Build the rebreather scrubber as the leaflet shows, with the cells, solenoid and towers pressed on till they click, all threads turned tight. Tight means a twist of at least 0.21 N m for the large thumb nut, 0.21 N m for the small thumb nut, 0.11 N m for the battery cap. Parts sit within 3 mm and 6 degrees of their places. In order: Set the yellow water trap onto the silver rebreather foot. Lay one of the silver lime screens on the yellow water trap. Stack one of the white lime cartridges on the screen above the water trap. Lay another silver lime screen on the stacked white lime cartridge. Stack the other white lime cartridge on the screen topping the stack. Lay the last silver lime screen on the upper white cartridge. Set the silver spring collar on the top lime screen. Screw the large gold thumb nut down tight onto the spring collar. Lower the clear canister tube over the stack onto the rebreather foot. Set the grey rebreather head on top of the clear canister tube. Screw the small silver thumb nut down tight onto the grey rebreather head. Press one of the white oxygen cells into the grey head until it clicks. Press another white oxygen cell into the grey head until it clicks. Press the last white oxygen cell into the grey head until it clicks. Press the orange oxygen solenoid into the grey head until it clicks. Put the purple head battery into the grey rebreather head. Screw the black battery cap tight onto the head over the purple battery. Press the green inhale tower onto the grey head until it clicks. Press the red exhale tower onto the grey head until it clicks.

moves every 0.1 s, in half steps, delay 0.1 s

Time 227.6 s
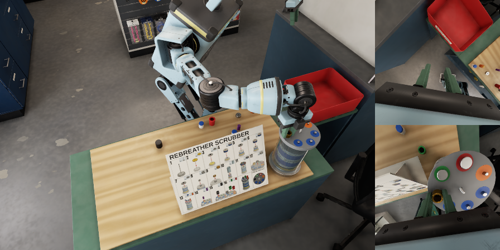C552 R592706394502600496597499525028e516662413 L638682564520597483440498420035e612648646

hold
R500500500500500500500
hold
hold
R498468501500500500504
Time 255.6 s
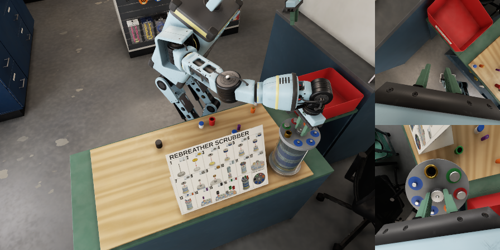C552 R605705397501600500489501599029e533663422 L638682564520597483440498420035e612648646

R500498500500524500500
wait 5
R499496498
hold
hold
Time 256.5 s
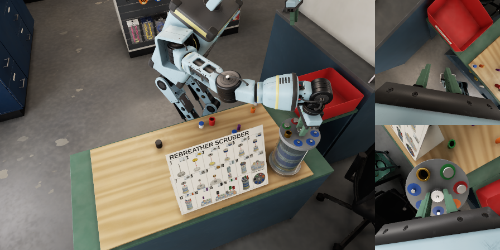C552 R605705397501600499499501600029e533663422 L638682564520597483440498420035e612648646

R499496498500454500510
R500496500500408500509
R500498500500390500500
R500502500500390500500e500494500
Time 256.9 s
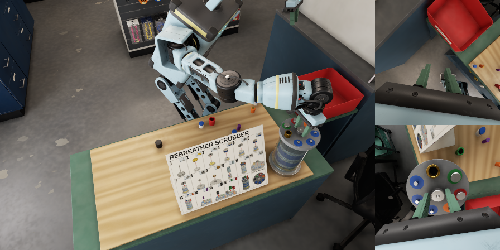C552 R605705397501600500447501585038e533663422 L638682564520597483440498420035e612648646

R500502500500390500500
R500500500499390498500
R500502500498390501500
R500500500498392501500
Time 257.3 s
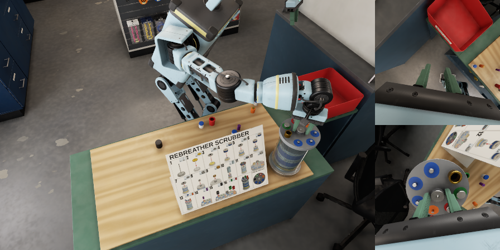C552 R605705397501600499402501518038e533663422 L638682564520597483440498420035e612648646

R501500502500392500500e500492500
R500500500500390500500
R499498498500390500500
R500500500500390500500
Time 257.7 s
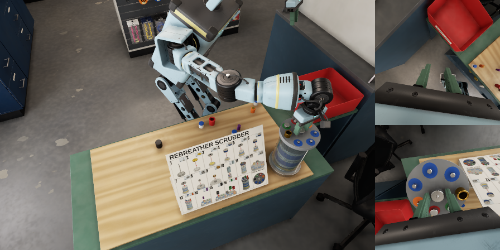C552 R605705397501600500420501440038e533662422 L638682564520597483440498420035e612648646

R500502500497390499500
R500502500497392499500
R500500500500392500500e503494501
R500498500500390500500
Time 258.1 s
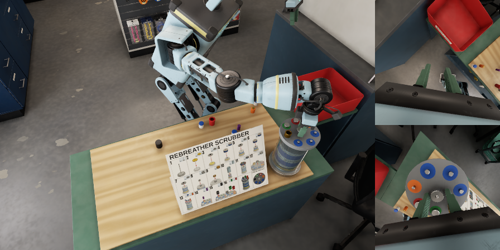C552 R605705397501600500490500401038e533662422 L638682564520597483440498420035e612648646

R500498500498390501500
R498502501498390501500
R500500500500390500500e500496500
R500500500500390500500
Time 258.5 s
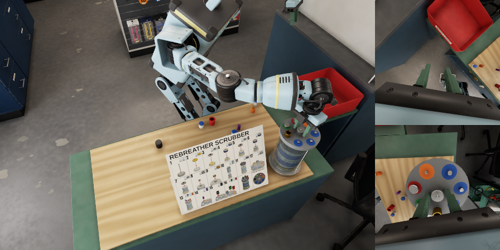C552 R605705397501600500567499425038e533662422 L638682564520597483440498420035e612648646

R500498500497390499500
R500500500498390501500
R499500498500390500500e500494500
R500500500500392500500
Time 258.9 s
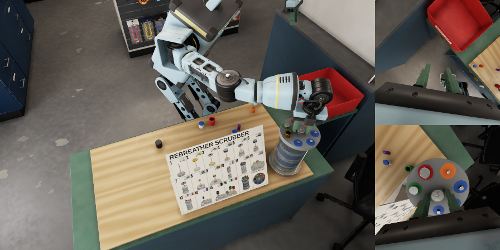C552 R605705397501600500600499499038e533661422 L638682564520597483440498420035e612648646

R500500500500392500500
R501500502500390500500
R500500500499390498500
R500500500499398498500e496494498
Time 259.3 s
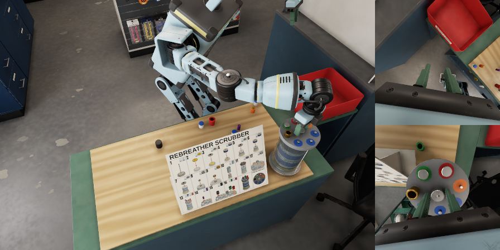C552 R605705397501600500569499573038e532662422 L638682564520597483440498420035e612648646

R500500500500436500500
hold
R500502500500496500500
hold
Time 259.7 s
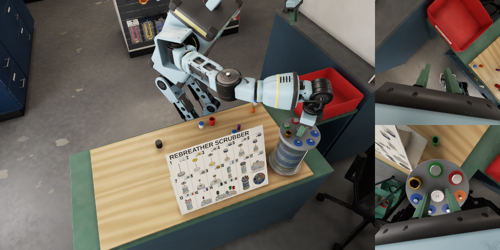C552 R605705397501600500545500589038e532661422 L638682564520597483440498420035e612648646

hold
hold
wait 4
R500500500500546500486
R501502502500592500500
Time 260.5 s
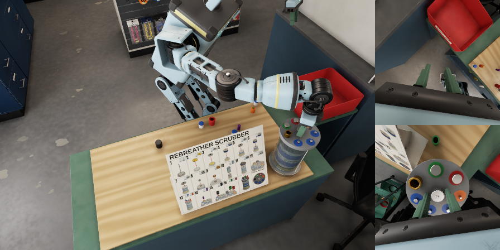C552 R605705397501600500549500587038e532661422 L638682564520597483440498420035e612648646

R501502502500610500500
R500502500500610500500
R500502500501608502500e499496503
R500502500503608501493
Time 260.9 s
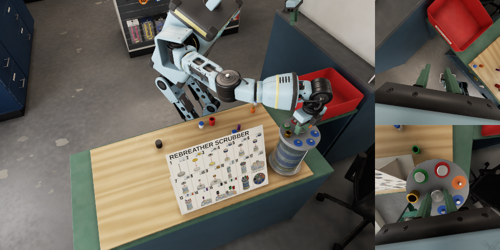C552 R605705397501600499597499524029e532661422 L638682564520597483440498420035e612648646

R500502500502610499500
R500502500500610500504
R500502500502610499500
R500502500502610499500e502498499
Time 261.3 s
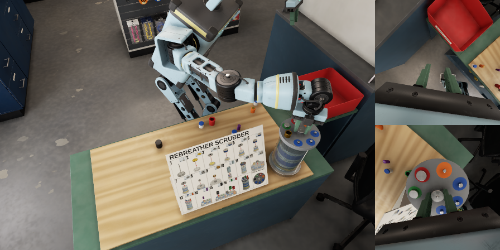C552 R605705397501600499584499445028e532662422 L638682564520597483440498420035e612648646

R500502500502610499500
R500502500502610499500
R500502500503610501500
R500502500503610501500e503498501
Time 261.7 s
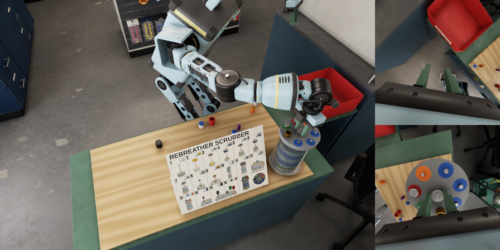C552 R605705397502600499516499401028e532662422 L638682564520597483440498420035e612648646

R500502500503612501500
R500502500502610499500
R502502499502610499500
R502502499502610499500
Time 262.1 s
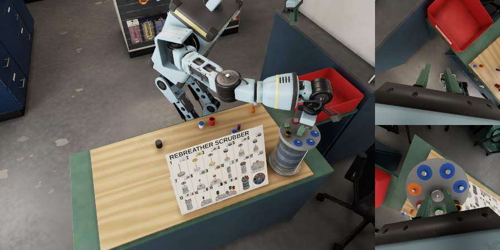C552 R605705397501600499447500415028e532662422 L638682564520597483440498420035e612648646

R502502499502610499500e503498501
R502502499502610499500
R500502500502610499500
R500500500502610499500
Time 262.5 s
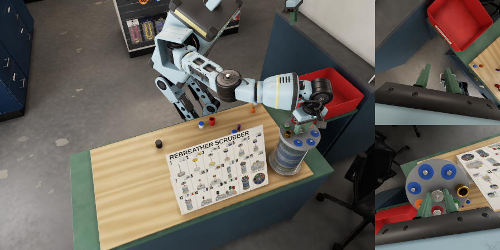C552 R605705397501600499400501493028e533663422 L638682564520597483440498420035e612648646

R502500499502610499500e500496500
R502500499502608499500
R500502500500610500500
R500502500500610500500
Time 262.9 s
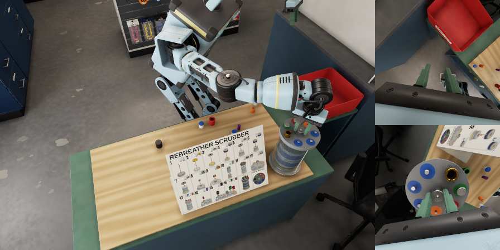C552 R605705398501600500427501568028e533663422 L638682564520597483440498420035e612648646

R500500500500610500500
R500500500500602500500
R500500500500562500500e500498500
R500500500500522500500
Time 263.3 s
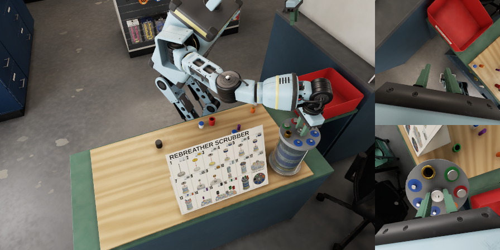C552 R605705397501600499489501599028e533664422 L638682564520597483440498420035e612648646

hold
hold
R500500500500454500510
R500500500500408500509
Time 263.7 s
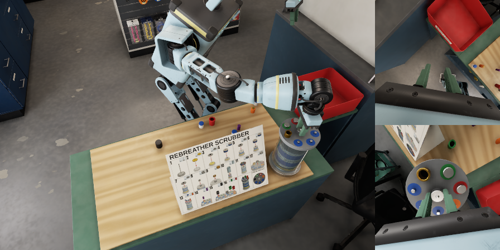C552 R605705397501600499495501600029e533663422 L638682564520597483440498420035e612648646

R500500500500392500500e500498500
R500502500500390500500
R500500500500390500500
R500500500500392500500e500494500
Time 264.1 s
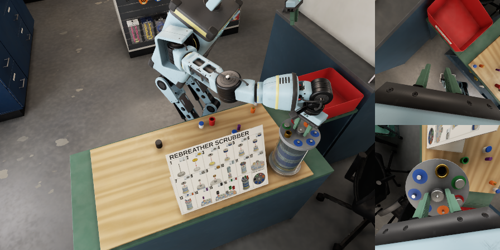C552 R605706397501600500424501564037e533663422 L638682564520597483440498420035e612648646

R500500500499390498500
R500500500499390498500
R500500500498392501500
R502500499498390501500
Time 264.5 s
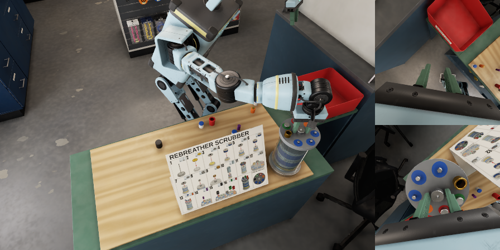C552 R605705398502600500400502498037e532663422 L638682564520597483440498420035e612648646

R502500499500390500500e501492502
R500500500500390500500
R500498500500392500500
R498500501498390501500
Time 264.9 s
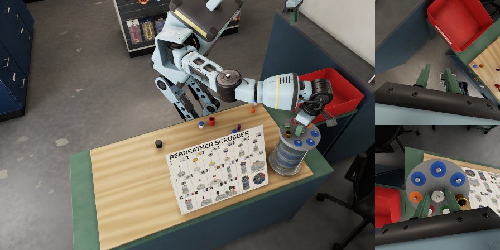C552 R606705397501600500442501419037e533662422 L638682564520597483440498420035e612648646

R500502500498390501500
R500502500500392500500e498496501
R500500500500390500500
R500498500499390498500
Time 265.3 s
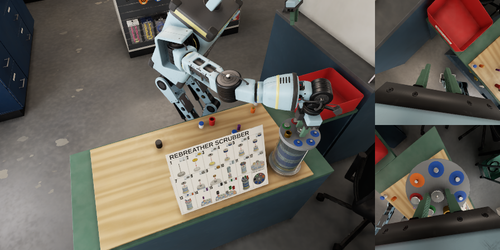C552 R605705398501600500520500402037e533662422 L638682564520597483440498420035e612648646

R500502500500390500500
R499500498498390501500
R500500500497390499500e498494497
R501500502499390498500
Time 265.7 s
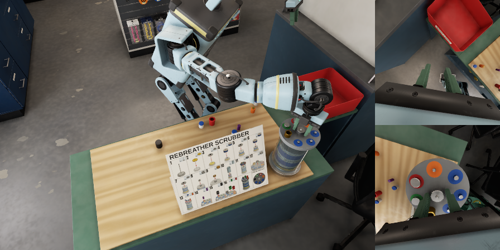C552 R605706397501600500586499449037e532662422 L638682564520597483440498420035e612648646

R500500500500390500500
R500498500500392500500
R500500500498392501500e498496501
R500500500498390501500
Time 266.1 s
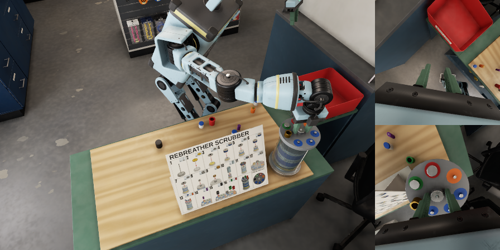C552 R605705398501600500598499519037e533662422 L638682564520597483440498420035e612648646

R500500500500390500500
R500502500500398500500
R500500500499438498500
R500500500500478500500
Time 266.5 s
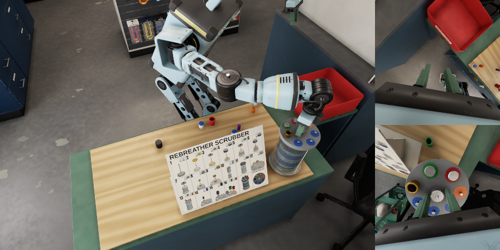C552 R605706398501600500554500584037e533662422 L638682564520597483440498420035e612648646

R499500498500496500500
hold
hold
R500500500500546500486e500494500
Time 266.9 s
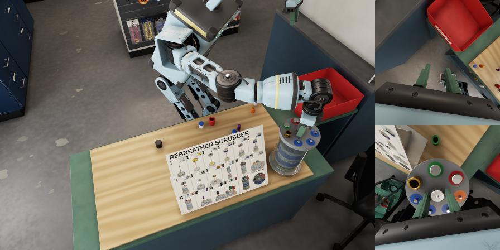C552 R605705397501600499545500589037e532662422 L638682564520597483440498420035e612648646

R500500500500592500500
R500500500502608499500
R500500500502610499500
R500500500502610499500e499496498
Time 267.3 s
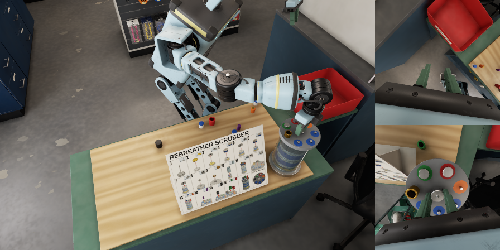C552 R605705397501600499590499544029e532662422 L638682564520597483440498420035e612648646

R500500500502610499492
R500500500502608499500
R500500500502610499500
R500500500502610499500
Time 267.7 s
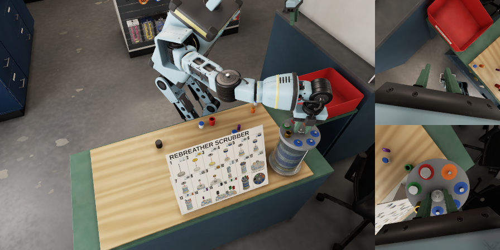C552 R605705397501600499593499463029e532662422 L638682564520597483440498420035e612648646

R500500500502610499500e502496499
R502500499502610499500
R502500499503608501500
R502500499503608501500
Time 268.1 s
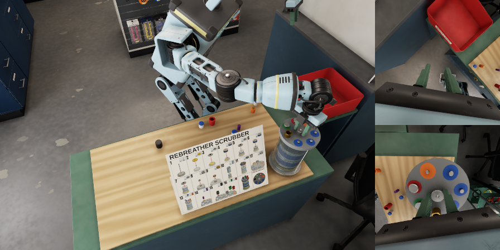C552 R605706397501600499536499407029e532662422 L638682564520597483440498420035e612648646

R502500499500610500500
R502500499500610500500e500496500
R502500499502610499500
R502500499502610499500
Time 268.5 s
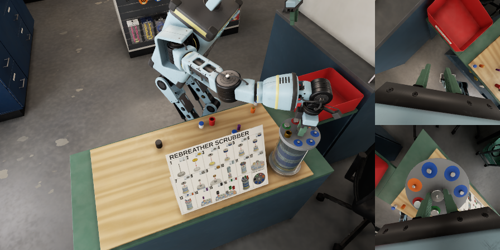C552 R605706398501600499456500410029e533662422 L638682564520597483440498420035e612648646

R502500499502610499500
R502500499502610499500
R502500499502610499500e500498500
R502500499502610499500
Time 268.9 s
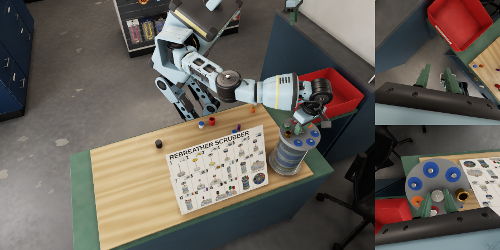C552 R605706398501600500404500472029e533663422 L638682564520597483440498420035e612648646

R501500497500608500500
R501500497500610500500
R501500497500610500500e498498501
R501500497500610500500
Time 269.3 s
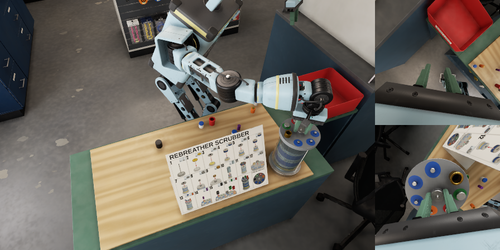C552 R605706398501600500409501542029e533663422 L638682564520597483440498420035e612648646

R499500498500610500500
R499500498500610500500
R499500498500602500500e497498499
R500500500500562500500
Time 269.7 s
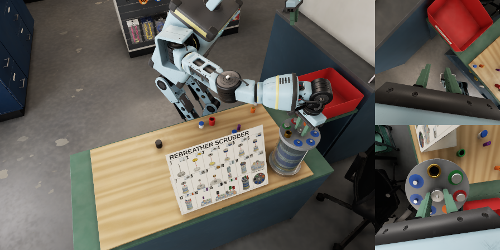C552 R605706398501600500471501596029e533664422 L638682564520597483440498420035e612648646

R500500500500524500500
hold
hold
R499500498500452500510
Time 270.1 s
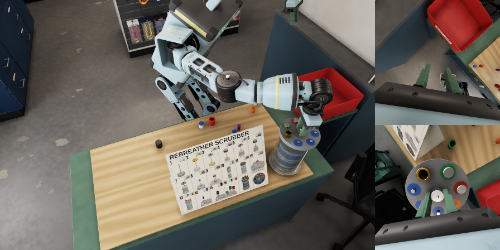C552 R605706397501600499499501600029e533663422 L638682564520597483440498420035e612648646

R499500498500406500508
R500500500500392500500
R501500502500392500500e496496500
R501500502500390500500
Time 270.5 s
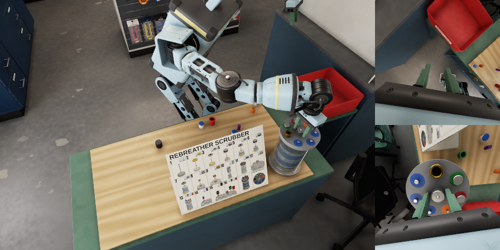C552 R605706397501600499447501585039e533663422 L638682564520597483440498420035e612648646

R500500500500390500500
R500500500500390500500
R500500500499390498500e498496497
R500500500499392498500
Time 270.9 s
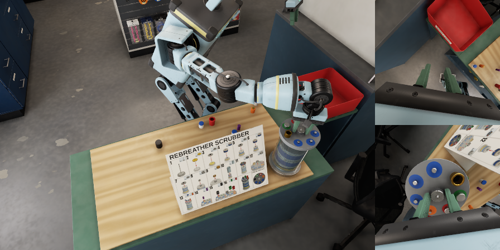C552 R605706397501600500402501518037e533663422 L638682564520597483440498420035e612648646

R499500498498390501500
R500500500498390501500
R501500502500390500500e503494501
R500500500500390500500
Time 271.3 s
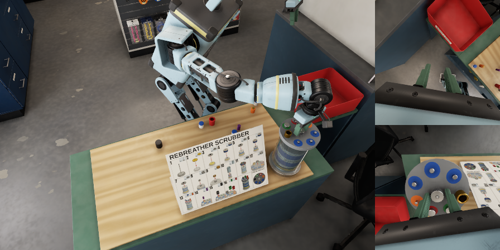C552 R605706398501600500427501432037e533662422 L638682564520597483440498420035e612648646

R499500498500392500500
R500502500498392501500
R500500500497390499500
R500500500500390500500e496494500
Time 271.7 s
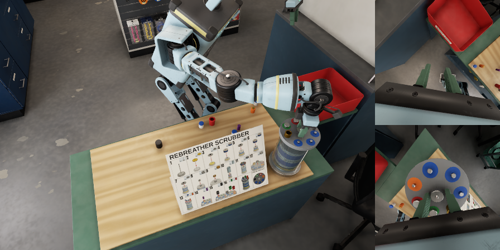C552 R605706397501600500490500401037e533662422 L638682564520597483440498420035e612648646

R500500500500392500500
R500498500500390500500
R500500500498390501500
R500500500497390499500
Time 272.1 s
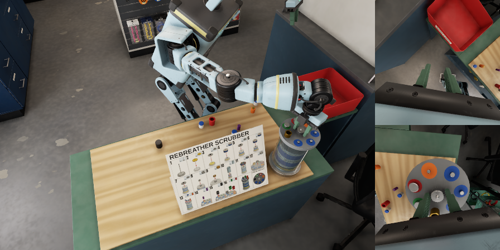C552 R605706397501600500574499433037e533662422 L638682564520597483440498420035e612648646

R500500500499390498500e498496497
R499500498500392500500
R500500500498390501500
R501500502498390501500
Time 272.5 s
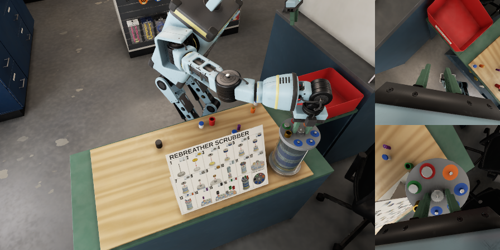C552 R605706397501600500600499499037e532662422 L638682564520597483440498420035e612648646

R500500500500390500500e503496501
R500500500500390500500
R500500500499398498500
R500502500500436500500
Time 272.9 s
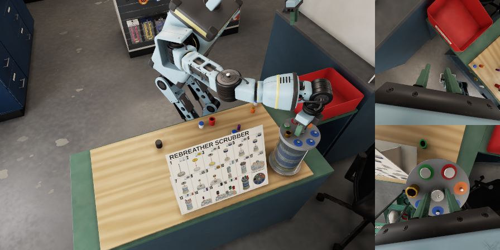C552 R605706397501600500561500579037e532662422 L638682564520597483440498420035e612648646

hold
hold
hold
R500500500500544500487
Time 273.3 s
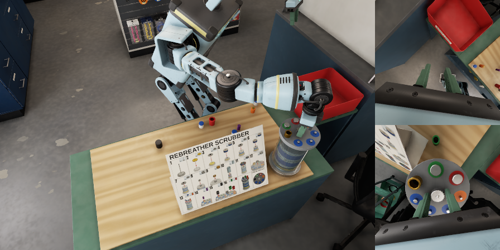C552 R605706397501600500545500589037e533662422 L638682564520597483440498420035e612648646

R500498500500590500500e497494499
R500500500500606500500
R499500498500606500500
R499500498500606500500
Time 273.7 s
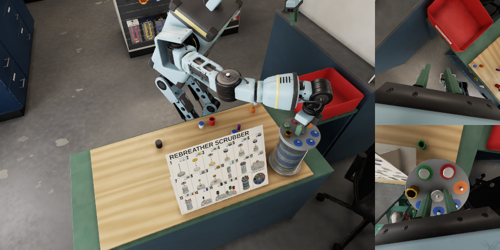C552 R605706397501600499584499554029e532661422 L638682564520597483440498420035e612648646

R500500500502606499493
R500500500502606499500e502496499
R500500500502606499504
R500500500502608499500
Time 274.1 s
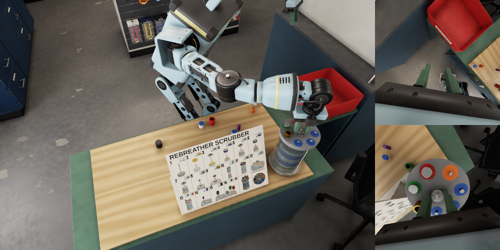C552 R605706397501600499598499478028e532662422 L638682564520597483440498420035e612648646

R500500500500606500500
R500500500500606500500
R502500499502606499500e500496500
R502500499502606499500
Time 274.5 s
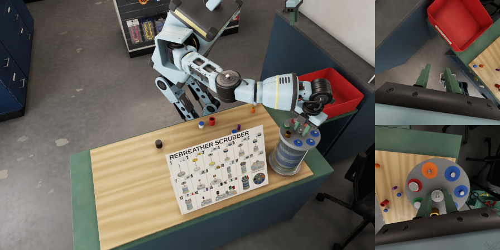C552 R605706397501600499552499414028e532663422 L638682564520597483440498420035e612648646

R502500499500606500500
R502500499502606499500
R502500499502606499500
R501500497502606499500e500496500
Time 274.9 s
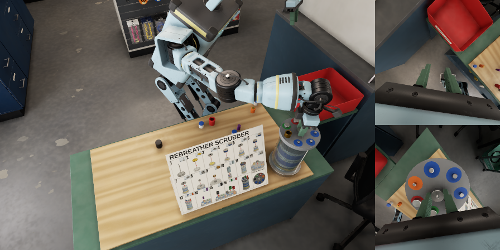C552 R605706398501600499465500406028e533663422 L638682564520597483440498420035e612648646

R501500497502608499500
R501500497502606499500
R501500497502606499500
R501500497502606499500
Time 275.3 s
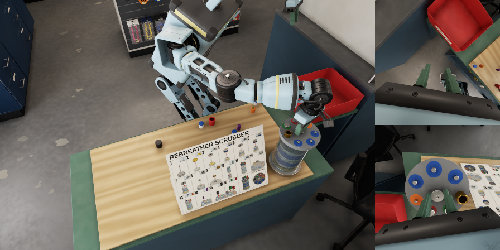C552 R605706398501600499413500451028e533663422 L638682564520597483440498420035e612648646

R501500497502608499500e500498500
R501500497500606500500
R501500497500606500500
R501500497500608500500
